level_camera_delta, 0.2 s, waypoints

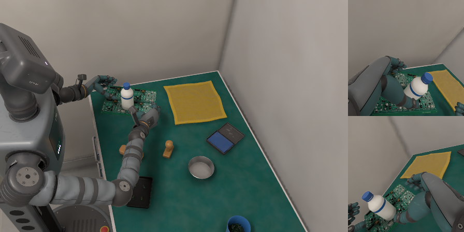R -67 1036 895, -43 45 79, 88 0 48, 80, tips 15 0 124, 21 94 125, 4 94 125, -12 95 122, -28 95 107. L -195 1028 990, 87 49 10, 11 0 -99, 88, tips 15 5 124, 21 -98 125, 4 -98 125, -12 -99 122, -28 -99 105. Camera 1143, 5 77 64, 100 -7 0

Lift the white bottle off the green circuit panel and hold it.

R500500500500500500501t500500500i500501500m500500500r500500500l500500500 L507502501500503499495t500494501i500503500m500501500r500504500l501502502
